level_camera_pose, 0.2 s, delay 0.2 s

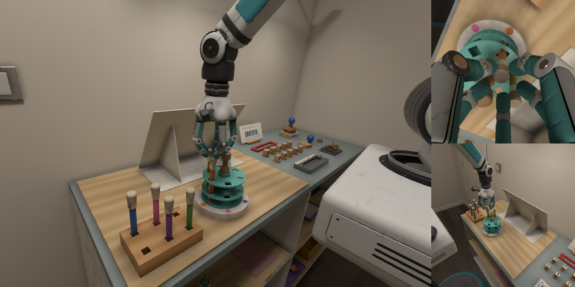R 9 218 525, 1 100 0, -38 0 92, 33, tips 0 -24 147, 23 -7 146, 14 20 146, -14 20 146, -23 -7 147. Base. Camera 420, 3 35 94, 100 -8 0
R502555381501600500462500592033t500500500i500500500m500500500r500500500l500500500 B500500500

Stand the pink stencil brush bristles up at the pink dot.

R492553370502600500447500585033r500501500
